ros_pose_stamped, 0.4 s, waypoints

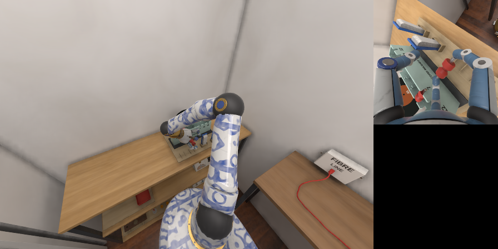R 465 -157 911, 5 -67 -74, -5 74 -68, 75, tips 0 -44 146, 40 23 147, -40 24 147. Base. Camera 15 115 1533, 66 -32 -68, -43 -90 0
pose: {position: {x: 0.4651, y: -0.1574, z: 0.9106}, orientation: {x: -0.031, y: 0.932, z: -0.362, w: 0.014}}
gripper: {position: 0.0752}
thumb: {thumb_x: 0.0000, thumb_y: -0.0437, thumb_z: 0.1463}
index: {index_x: 0.0402, index_y: 0.0235, index_z: 0.1468}
middle: {middle_x: -0.0399, middle_y: 0.0240, middle_z: 0.1471}
base: {forward: 0.0000, left: 0.0000, turn_left: 0.000}

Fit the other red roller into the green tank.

pose: {position: {x: 0.5137, y: -0.2078, z: 0.9643}, orientation: {x: -0.031, y: 0.916, z: -0.399, w: 0.014}}
gripper: {position: 0.0591}
thumb: {thumb_x: 0.0000, thumb_y: -0.0439, thumb_z: 0.1464}
index: {index_x: 0.0321, index_y: 0.0201, index_z: 0.1458}
middle: {middle_x: -0.0320, middle_y: 0.0205, middle_z: 0.1461}
base: {forward: -0.0001, left: -0.0001, turn_left: 0.000}
